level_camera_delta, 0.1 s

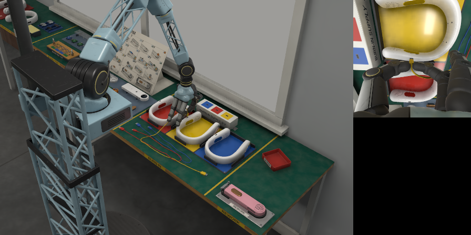R 62 1407 1814, 5 100 -4, -71 1 -71, 4, tips 0 -16 158, 30 100 175, 0 11 161, -30 103 173. Base. Camera 1489, 0 62 78, 100 0 0

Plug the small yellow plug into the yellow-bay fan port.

R500502500500500500496t500509495i500500500m500487492r500506496 B500500500
